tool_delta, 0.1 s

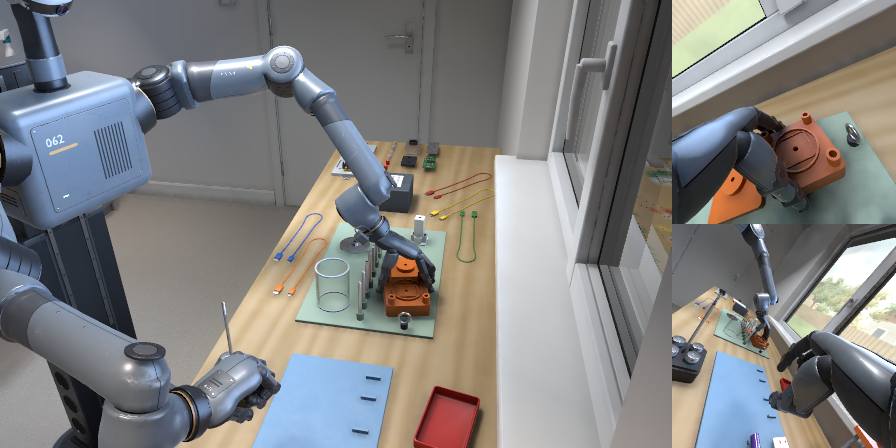R -135 619 588, 31 87 39, 55 -50 67, 18, tips 17 23 123, 26 70 125, 6 44 75, -13 40 67. L 131 755 1037, 1 99 -16, -100 0 -5, 95, tips 16 8 123, 29 -105 124, 6 -103 125, -17 -100 121. Base. Camera 797, -2 49 87, 100 3 0

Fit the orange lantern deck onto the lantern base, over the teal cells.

R500500500500500500499t500500500i500500500m500500501r500500500 L502500495500500500485t501484503i499511503m500506500r500500500 B500500500
